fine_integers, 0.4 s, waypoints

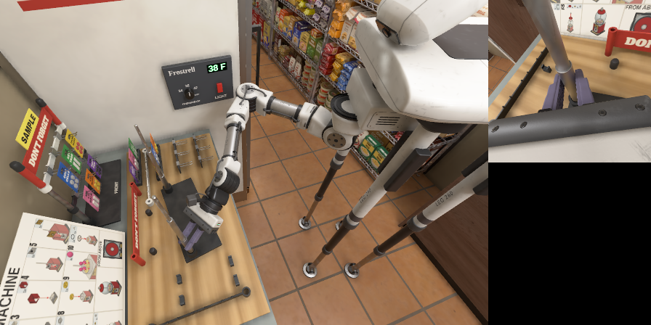R 728 363 1002, 51 71 -49, 81 -58 0, 19. Base. Camera 528 587 1683, 5 -62 -78, -100 -7 -1
72772,36308,100207,-21115,-10858,-12313,1893,0,0,0

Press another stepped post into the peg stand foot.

72703,36218,98601,-21108,-10844,-12324,0,19,14,-4
